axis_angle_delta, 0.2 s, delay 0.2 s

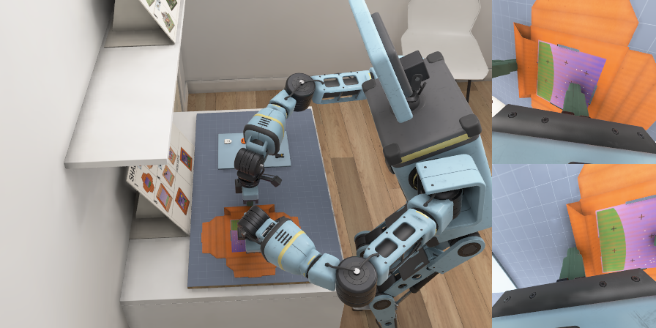R 560 32 35, 0 -10 -100, -3 99 -10, 0. L 558 176 27, 3 -41 -91, -3 91 -42, 0. Base. Camera 571 1130 1279, 0 -72 -70, -100 3 -2

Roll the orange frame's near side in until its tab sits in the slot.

right position: 0.0 2.2 0.5; rotation: -1.00 -0.05 0.00 2.2
left position: 0.0 -0.1 -0.9; rotation: 0.13 0.98 -0.14 0.5
base: 0.0 0.0 0.0
